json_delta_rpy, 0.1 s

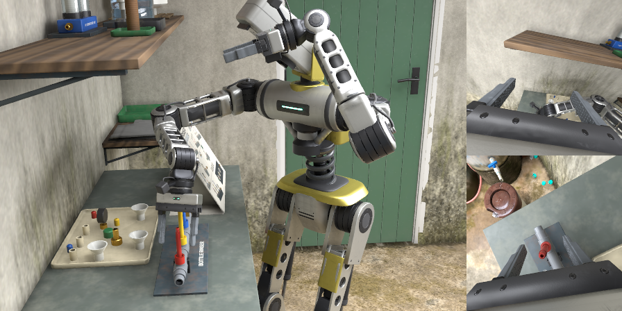R 546 -40 917, 34 20 -92, 51 -86 0, 73. L 431 59 1380, 68 -68 -28, -71 -70 -5, 110. Base. Camera 1276 879 1529, -68 -66 -32, -69 73 -3

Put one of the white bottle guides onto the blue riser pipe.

{"right": {"position": {"x": 0.4, "y": -0.5, "z": 2.6}}}
